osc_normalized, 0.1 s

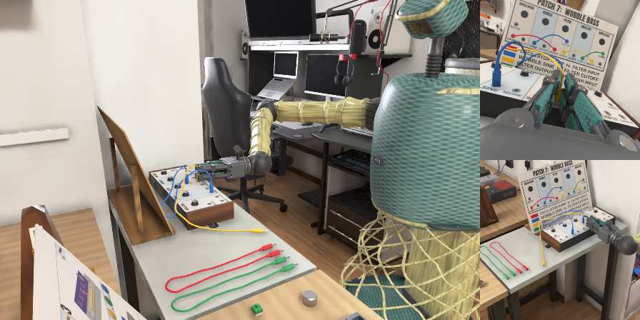R 808 -41 80, 94 35 4, 35 -94 0, 10. Base. Camera 846 1029 471, -15 -94 -31, -99 16 -1

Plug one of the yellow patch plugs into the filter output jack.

[0.000, 0.000, 0.019, 0.000, 0.000, 0.000, 1.00, 0.000, 0.000, 0.000]
